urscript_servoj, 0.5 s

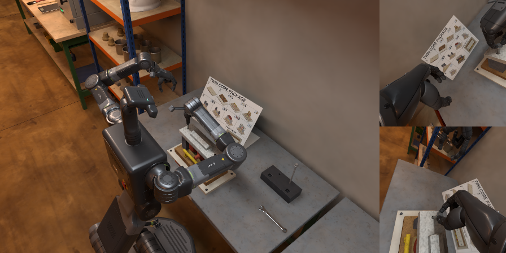R joints 85 5 -72 103 68 -77 34, 363 161 1098, 0 1 -100, 47 88 1, 1, tips 16 36 124, 16 59 124, 6 45 63, -10 43 56, -22 42 51. L joints 95 90 -66 117 96 -78 11, 374 388 1166, 0 0 -100, -95 31 0, 47, tips 15 -16 125, 24 -78 126, 6 -77 126, -10 -40 66, -21 -39 60. Torso joints 341. Base. Camera -285 -828 2185, 40 60 -69, 83 -56 0
servoj([1.4875, 0.0827, -1.2514, 1.7905, 1.1855, -1.3399, 0.5915]) # right
rq_move(252) # right
set_thumb([0.016, 0.036, 0.124]) # right
set_index([0.016, 0.059, 0.124]) # right
set_middle([0.006, 0.045, 0.063]) # right
set_ring([-0.010, 0.043, 0.056]) # right
set_little([-0.022, 0.042, 0.051]) # right
servoj([1.6560, 1.5677, -1.1561, 2.0420, 1.6702, -1.3671, 0.1956]) # left
rq_move(131) # left
set_thumb([0.015, -0.016, 0.125]) # left
set_index([0.024, -0.078, 0.126]) # left
set_middle([0.006, -0.077, 0.126]) # left
set_ring([-0.010, -0.040, 0.066]) # left
set_little([-0.021, -0.039, 0.060]) # left
set_torso([0.341])
set_base([0.000, 0.000, 0.0000])

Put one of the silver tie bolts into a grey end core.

servoj([1.4630, 0.0857, -1.2705, 1.7955, 1.1589, -1.3234, 0.5924]) # right
rq_move(255) # right
set_thumb([0.017, 0.047, 0.121]) # right
set_index([0.018, 0.048, 0.121]) # right
set_ring([-0.010, 0.044, 0.056]) # right
set_little([-0.021, 0.041, 0.051]) # right
set_middle([0.006, -0.078, 0.126]) # left
set_base([0.000, 0.000, 0.0005])
